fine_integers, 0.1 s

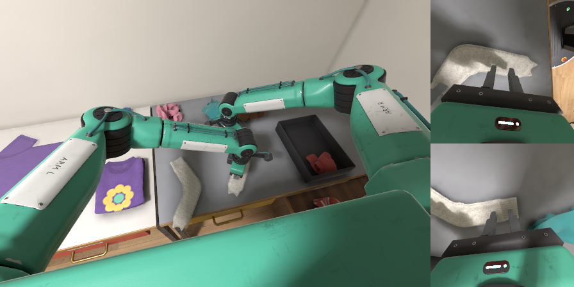R 619 -179 833, 0 0 -100, 92 40 0, 27. L 444 -177 833, 0 0 -100, -87 50 0, 28. Base. Head -12 54. Camera 128 -17 1511, 57 -12 -81, -21 -98 0
61922,-17947,83304,17244,26255,5,2654,44364,-17656,83333,-15675,27209,30,2796,0,0,0,-2114,9416

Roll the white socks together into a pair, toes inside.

61832,-17988,82382,17246,26260,0,2654,44029,-17859,82432,-15678,27210,35,2796,14,-4,-3,-2116,9415
